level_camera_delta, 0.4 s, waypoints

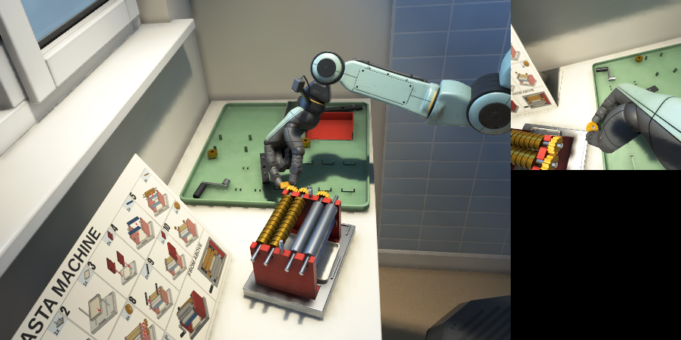R 0 631 819, -2 69 -72, -77 45 45, 8, tips 20 38 148, 21 76 150, 8 54 76, -13 52 67. Base. Camera 720, -7 59 81, 99 11 0

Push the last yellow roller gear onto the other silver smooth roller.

R553489471458528489492t501517495i503482494m500500500r500499501
